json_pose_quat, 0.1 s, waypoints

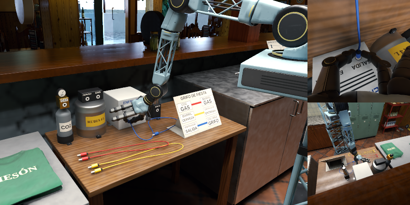R 830 -45 67, 62 12 -78, 33 85 40, 10, tips 0 -19 175, 30 127 155, 0 14 175, -30 125 157. Base. Camera -37 1040 716, 51 -78 -36, -83 -55 3
{"arm": {"position": [0.830, -0.045, 0.067], "rotation": [0.303, 0.230, 0.914, 0.142], "gripper": 0.010, "thumb": [0.000, -0.019, 0.175], "index": [0.030, 0.127, 0.155], "middle": [0.000, 0.014, 0.175], "ring": [-0.030, 0.125, 0.157]}, "base": [0.000, 0.000, 0.000]}

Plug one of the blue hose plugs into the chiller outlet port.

{"arm": {"position": [0.844, -0.050, 0.067], "rotation": [0.309, 0.233, 0.911, 0.140], "gripper": 0.000, "thumb": [0.000, 0.013, 0.159], "middle": [0.000, -0.028, 0.150], "ring": [-0.030, 0.126, 0.155]}, "base": [0.001, 0.000, 0.000]}
